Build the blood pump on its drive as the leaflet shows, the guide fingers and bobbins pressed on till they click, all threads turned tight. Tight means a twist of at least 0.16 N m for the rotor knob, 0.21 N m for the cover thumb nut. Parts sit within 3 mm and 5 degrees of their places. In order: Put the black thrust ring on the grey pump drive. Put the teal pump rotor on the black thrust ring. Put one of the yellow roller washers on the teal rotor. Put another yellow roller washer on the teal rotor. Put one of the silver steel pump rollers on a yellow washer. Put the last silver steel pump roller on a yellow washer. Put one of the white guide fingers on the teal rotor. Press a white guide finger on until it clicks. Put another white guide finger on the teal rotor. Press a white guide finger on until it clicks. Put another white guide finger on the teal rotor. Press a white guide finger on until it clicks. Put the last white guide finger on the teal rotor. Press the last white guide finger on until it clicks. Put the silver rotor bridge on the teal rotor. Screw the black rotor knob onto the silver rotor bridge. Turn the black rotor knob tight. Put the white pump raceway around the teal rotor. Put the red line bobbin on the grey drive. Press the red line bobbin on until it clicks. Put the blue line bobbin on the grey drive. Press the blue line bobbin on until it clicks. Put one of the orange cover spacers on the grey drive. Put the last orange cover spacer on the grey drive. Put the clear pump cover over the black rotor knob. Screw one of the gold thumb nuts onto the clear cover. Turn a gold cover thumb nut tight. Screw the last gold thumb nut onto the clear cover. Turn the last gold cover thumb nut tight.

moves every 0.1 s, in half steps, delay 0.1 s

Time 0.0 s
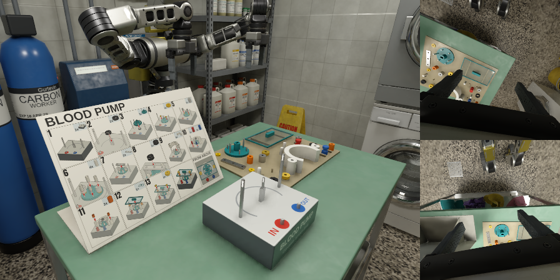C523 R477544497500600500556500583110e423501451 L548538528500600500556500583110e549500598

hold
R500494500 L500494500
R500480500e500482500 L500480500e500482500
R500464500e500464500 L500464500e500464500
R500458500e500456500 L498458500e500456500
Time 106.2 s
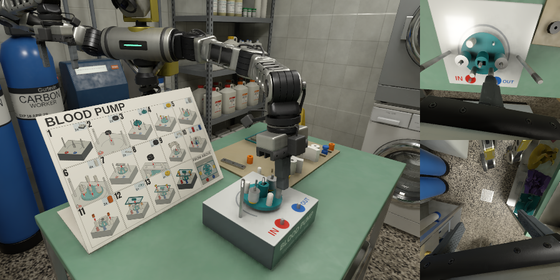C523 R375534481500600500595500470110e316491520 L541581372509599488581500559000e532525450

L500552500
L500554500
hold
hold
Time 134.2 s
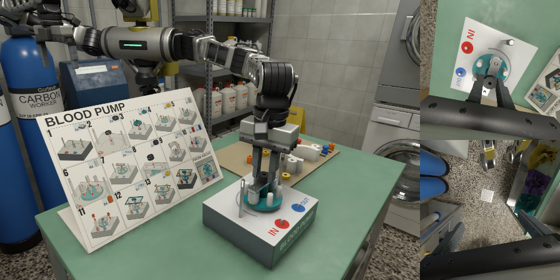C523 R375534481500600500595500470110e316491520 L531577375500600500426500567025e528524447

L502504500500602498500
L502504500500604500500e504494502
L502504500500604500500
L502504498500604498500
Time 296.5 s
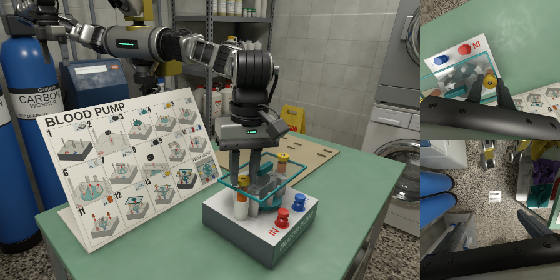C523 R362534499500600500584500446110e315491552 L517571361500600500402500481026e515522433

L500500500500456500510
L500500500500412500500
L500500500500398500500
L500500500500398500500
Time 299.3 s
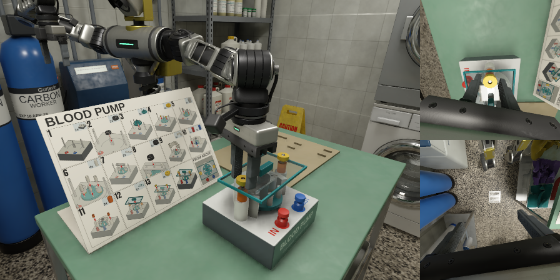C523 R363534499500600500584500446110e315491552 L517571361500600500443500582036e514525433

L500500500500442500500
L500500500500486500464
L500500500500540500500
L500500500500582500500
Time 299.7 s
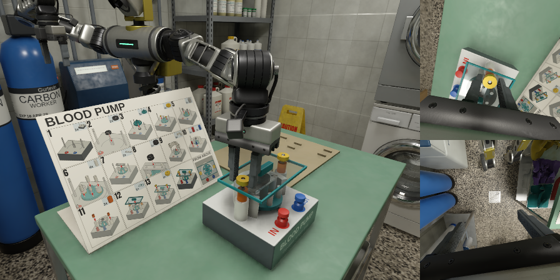C523 R362534499500600500584500446110e315491552 L517571361500600500421500561027e514526433

L500500500500600500500
L500500500500604500500
L500500500500604500500e504490502
L500500500500602500500
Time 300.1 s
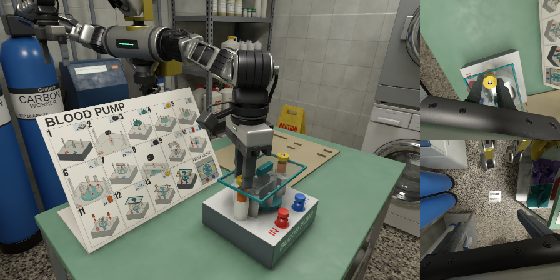C523 R362534499500600500584500446110e315491552 L517571361500600500485499599027e514526432

L500500500500602500500
L500500500500602500500
L500500500500602500500
L500500502500604500500
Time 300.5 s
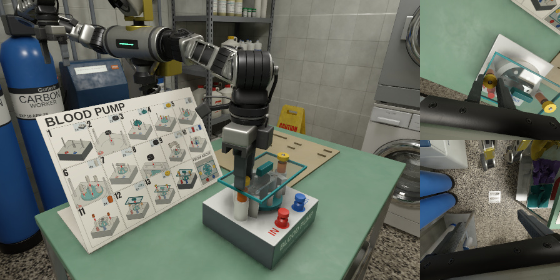C523 R362534499500600500584500446110e315491552 L517571361500600501558499581027e514524432

L500500502500604500500
L500500502500602500500
L500500502500602500500
L500500502500602500500
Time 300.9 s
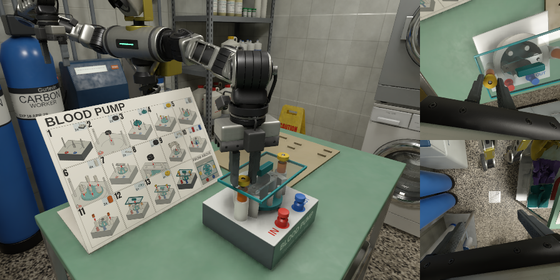C523 R362534499500600500584500446110e315491552 L517571361501600500599499516027e514524433

L500500502500602500500
L500500502500604500500
L500500502500604500500
L500500502500602500500e506492502
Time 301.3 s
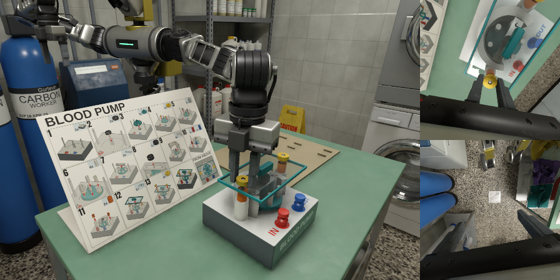C523 R362534499500600500584500446110e315491552 L517571361500600500581499441027e515524433

L500500500500602500500
L500500500500602500500
L502500500500602500500
L502500500500604500500
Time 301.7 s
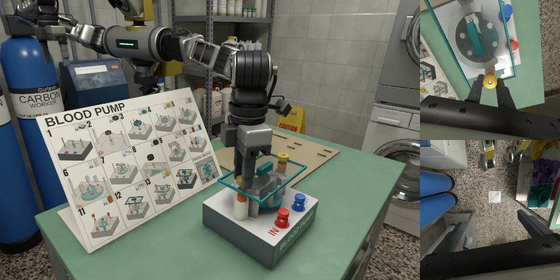C523 R362534499500600500584500446110e315491552 L517571361500600500516500401027e515523433

L502500500500604500500
L500500500500602500500
L500500500498602500500
L500500500500602500500
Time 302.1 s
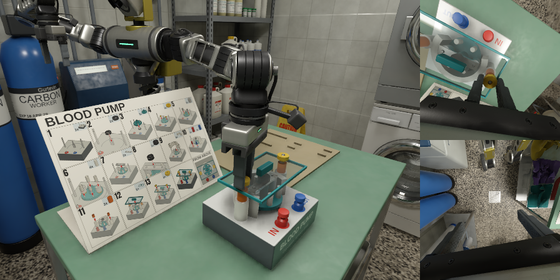C523 R362534499500600500584500446110e315491552 L517571361500600500442500419027e515523433

L500500500500602500500
L500500500498596500500
L500500500500560500500
L500500500500520500500
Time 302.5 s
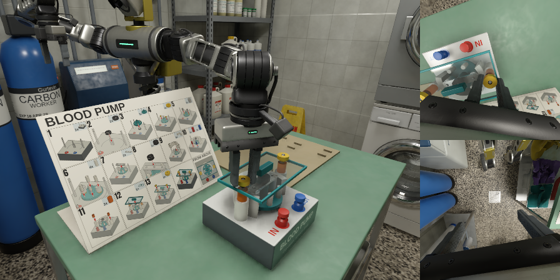C523 R362534499500600500584500446110e315491552 L517571361500600500403500477027e516523433

hold
hold
L500500500500458500510e502494500
L500500500500414500509
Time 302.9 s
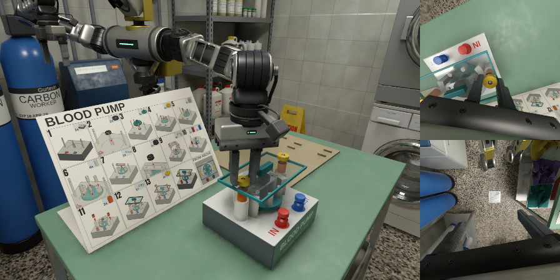C523 R362534499500600500584500446110e315491552 L517571361500600500403500477027e515523433

L500500500500398500500
L500500500500396500500
L500500500500396500500
L500500500500398500500
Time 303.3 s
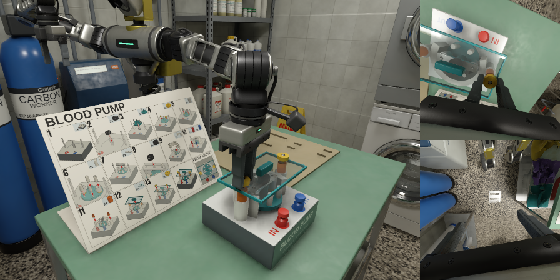C523 R362534499500600500584500446110e315491552 L517571361500600500447500415035e516523433

L500500500500398500500
L500500500500398500500
L500500500500398500500
L500500500500396500500e500496498
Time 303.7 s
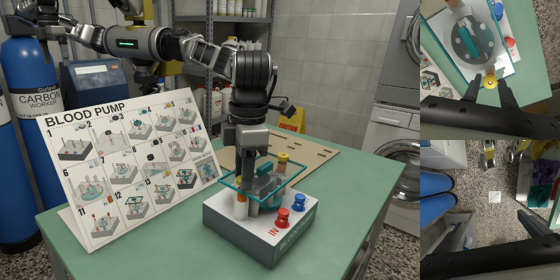C523 R362534499500600500584500446110e315491552 L517571361500600499522499402036e516524433

L500500500500396500500
L502500500500398500500
L500500500500398500500
L500500500500398500500
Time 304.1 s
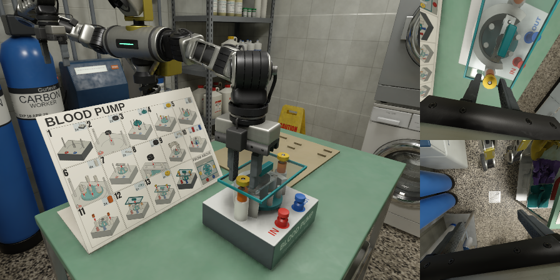C523 R362534499500600500584500446110e315491552 L517571361501600500584499446036e515524433

L500500500500398500500
L500500500500396500500
L500500500500396500500
L500500500500398500500
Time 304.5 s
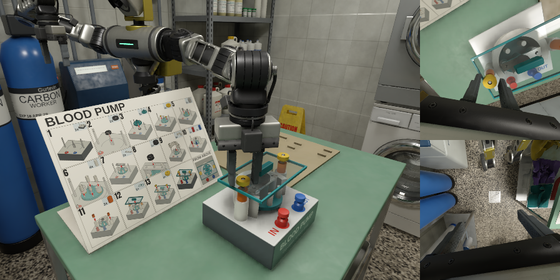C523 R362534499500600500584500446110e315491552 L517571361501600500598499522036e514524433

L500500500500398500500e500496500
L500500500500398500500
L500500500500398500500
L500500500500398500500
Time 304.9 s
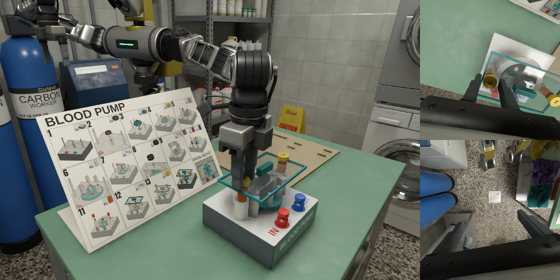C523 R362534499500600500584500446110e315491552 L517571361500600501554499584036e514524432

L500500500498398500500
L500500500498396500500
L500500500500396500500
L498502500500398502500
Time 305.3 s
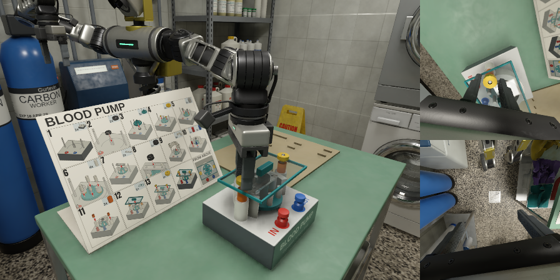C523 R363534499500600500584500446110e315491552 L517571361500600500478500598036e514525433

L500502500500398500500
L502500500500404500500e502498500
L498500500500442500500
L500498500500488500464
